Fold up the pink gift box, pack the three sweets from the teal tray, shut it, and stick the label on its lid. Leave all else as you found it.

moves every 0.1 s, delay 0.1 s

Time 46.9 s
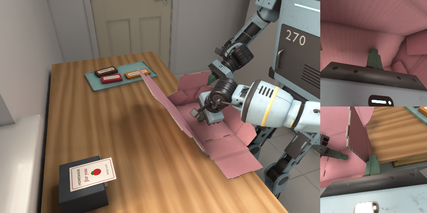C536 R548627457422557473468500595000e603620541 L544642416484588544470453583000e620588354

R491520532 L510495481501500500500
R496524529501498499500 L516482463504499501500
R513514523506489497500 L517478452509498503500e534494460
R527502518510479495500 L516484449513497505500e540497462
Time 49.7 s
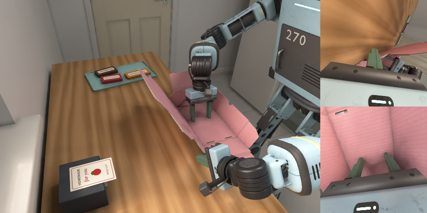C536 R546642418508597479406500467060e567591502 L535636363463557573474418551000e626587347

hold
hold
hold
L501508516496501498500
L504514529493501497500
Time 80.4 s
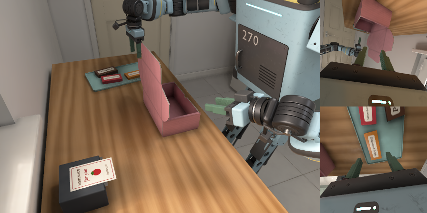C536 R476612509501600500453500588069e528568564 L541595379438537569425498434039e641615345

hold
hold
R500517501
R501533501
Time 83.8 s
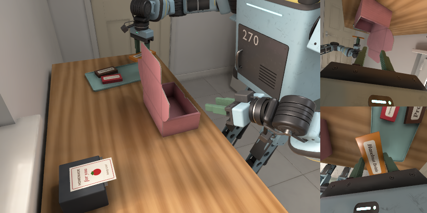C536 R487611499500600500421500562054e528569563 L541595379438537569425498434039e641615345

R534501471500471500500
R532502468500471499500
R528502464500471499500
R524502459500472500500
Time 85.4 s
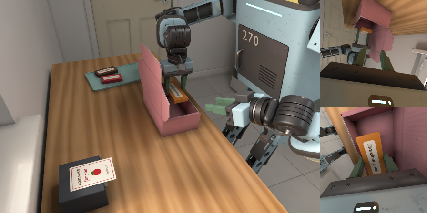C536 R519617429500600500406500466054e513572506 L541595380438537569425498434039e641615345

hold
R500500499
R499511499
R498529499
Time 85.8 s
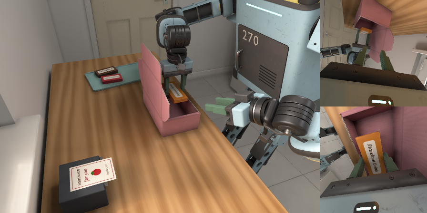C536 R519619429500600500406500466054e513573506 L541595379438537569425498434039e641615345

R497543500
R497545499
R498538499
R499525499
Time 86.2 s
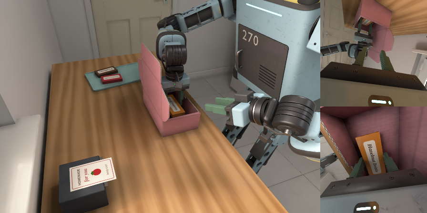C536 R518637429501600500406500466054e517582506 L541595379438537569425498434039e641615345

R499513500
R500507501
R500504501500500501505
hold
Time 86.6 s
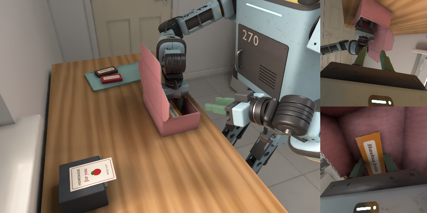C536 R517641429500600500406500466059e517584506 L541595379438537569425498434039e641615345

hold
hold
R500499500500500499505
hold
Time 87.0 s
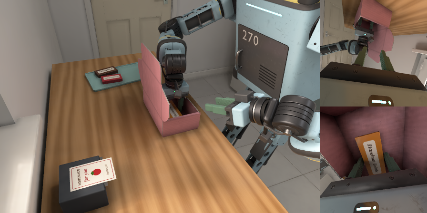C536 R518641429500600500406500466064e517584506 L541595379438537569425498434039e641615345

R500493500e497493499
R500484500
R501471500
R503456500
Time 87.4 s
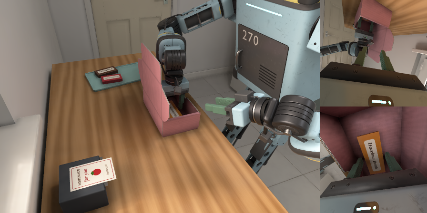C536 R518634429500600500406500466064e516580506 L541595379438537569425498434039e641615345

R500450511
R495459530
R491474546499504500503
R487488553498510501500
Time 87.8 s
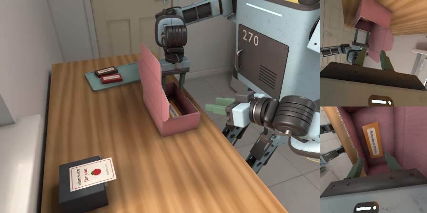C536 R516616440500600499405499468067e513572518 L541595379438537569425498434039e641615345

R486498555497514501500
R486500555496515501500e513495562
R485500555496515501504
R484499555496514501500
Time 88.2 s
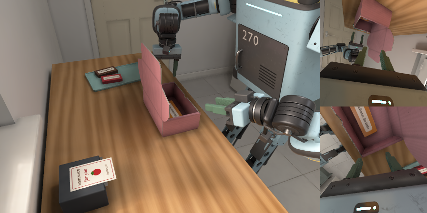C536 R509615465497600493401496490071e518570545 L541595379438537569425498434039e641615345

R482500554496516501500
R476500550495519502500
R468500544495520502500
R458500537495520502500
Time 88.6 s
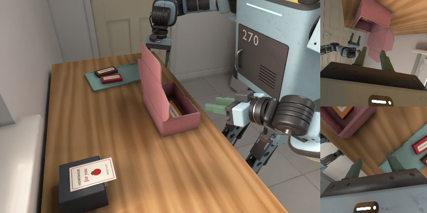C536 R498615487492599487402494519071e530567566 L541595380438537569425498434039e641615345

R451499529495519502500
R446499523496518502500
R445500520496517501500e494498494
R445500517495517502500e491499490
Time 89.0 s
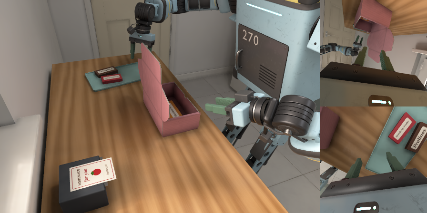C536 R475615498486598483411495545071e531565568 L541595379438537569425498434039e641615345

R444499516495518502500e489501487
R444499517495518502500
R446504518495518503500
R450512519496518503500
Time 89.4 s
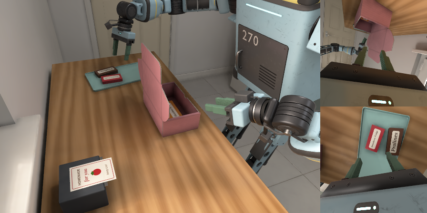C536 R448616507477595480430498571071e526566561 L541595379438537569425498434039e641615345

R456525519496517502500
R463537517496514502500
R475534511498510501500
R489517504
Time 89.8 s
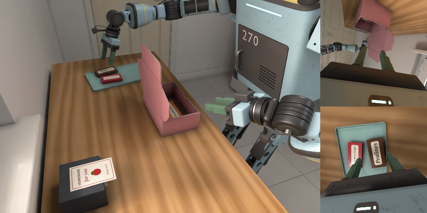C536 R434629514473594481444500583071e522572552 L541595380438537569425498434039e641615345

R498504499500501501500
hold
hold
R500510499
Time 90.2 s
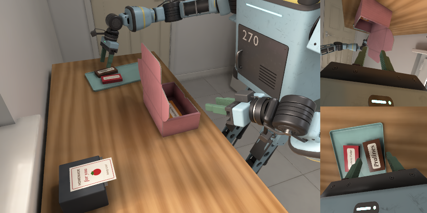C536 R434630513472594481444500583071e521572551 L541595379438537569425498434039e641615345

R500519498500499500500
R500519498
R500515499
R500511500
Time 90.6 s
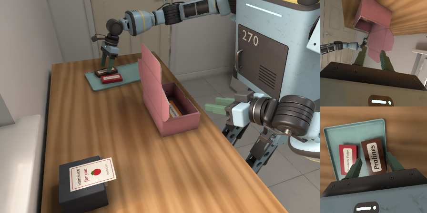C536 R434637513472594481444500583071e522575549 L541595379438537569425498434039e641615345

R500507500500500500497
R500504500
R500503500
R500501500500500500497
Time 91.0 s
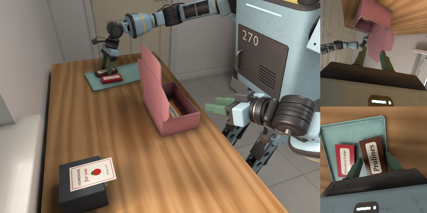C536 R434639513472594481444500583068e522576549 L541595379438537569425498434039e641615345

hold
R500501500500500500497
hold
R500501500500500500497
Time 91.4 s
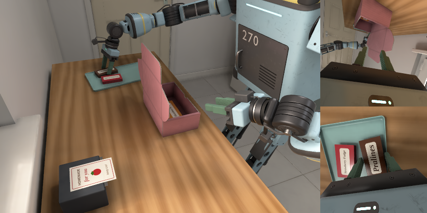C536 R434639513472594481444500583062e522576549 L541595379438537569425498434039e641615345

hold
R500500500500500500497
hold
R500500499500500500497
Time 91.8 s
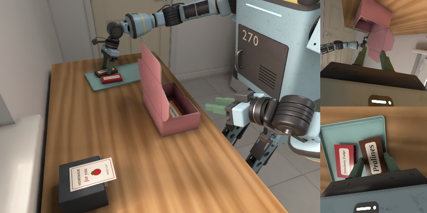C536 R434640513471594481444500583057e522576549 L541595379438537569425498434039e641615345

R500499499
R500494499
R500485500
R500465500e499483509
R503447499500498500500
